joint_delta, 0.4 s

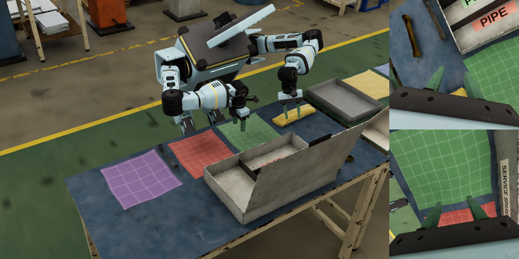R joints 126 32 -90 115 95 -86 -3, 439 -88 96, 0 8 -100, 100 -7 0, 60. L joints 143 36 -108 110 85 -74 34, 548 150 131, 35 1 -94, -61 -76 -23, 47. Torso joints 345. Base. Camera 1682 -1077 1272, -68 41 -61, 52 86 -1

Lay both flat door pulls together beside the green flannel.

R509572499543505479584497 L475478504402499520566497 B500500500
